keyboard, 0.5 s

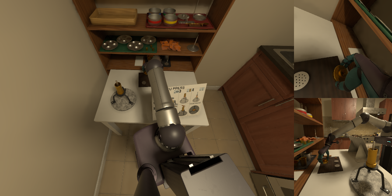R -9 767 799, 1 100 0, -71 0 71, 51, tips 15 11 125, 24 76 125, 6 77 125, -10 41 59, -21 40 54. Base. Camera 835, 0 86 52, 100 0 0

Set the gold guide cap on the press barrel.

> a36 r75 s51 q20 x15 ring -1 2 -2 little 0 1 -1
